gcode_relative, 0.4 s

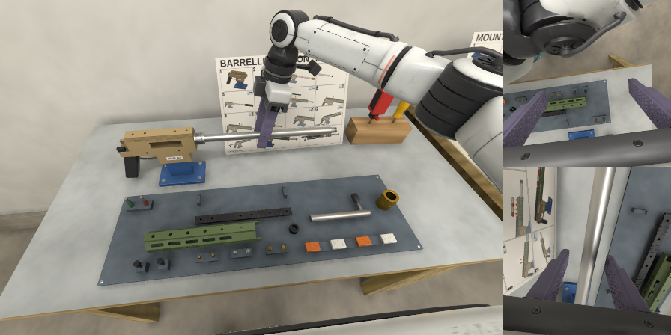R 581 -78 944, -6 20 -98, -100 -1 6, 56. L 166 256 1209, 0 0 -100, 0 100 0, 128. Base. Head -6 51. Camera 146 -8 1345, 63 -6 -78, -10 -99 0

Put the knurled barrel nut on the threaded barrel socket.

T1 G91 G1 X-3.3 Y-4.9 Z21.5 A-0.1 B1.0 C-2.4 S56.4
